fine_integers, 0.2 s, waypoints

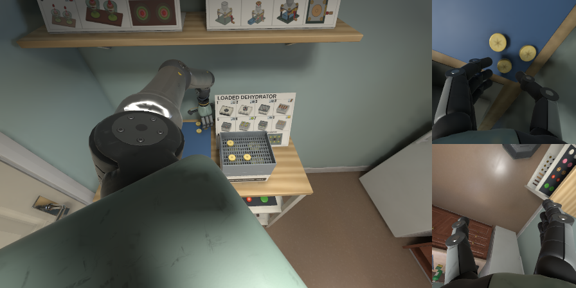R 490 -271 459, 0 0 -100, 0 100 0, 126, tips 0 -75 145, 23 74 147, 0 74 147, -23 74 147. L 427 718 56, 0 0 -100, 17 99 0, 41, tips 0 30 145, 23 -29 147, 0 -28 147, -23 -29 147. Base. Head 58 52. Camera 95 65 784, 33 52 -79, 85 -53 0
48973,-27146,45912,-5,-31399,8,12610,0,-7530,14509,2303,7362,14674,0,7362,14674,-2303,7362,14674,42688,71765,5620,2622,31271,70,4101,0,3022,14479,2303,-2882,14667,0,-2849,14709,-2303,-2866,14676,0,0,0,10077,9098

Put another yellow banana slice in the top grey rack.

48958,-27146,45920,-6,-31392,10,12610,0,-7528,14510,2303,7360,14675,0,7360,14675,-2303,7360,14675,42553,71470,4457,2772,31302,-74,4133,0,3026,14477,2303,-2892,14661,0,-2867,14707,-2303,-2877,14670,4,0,-1,10074,9098
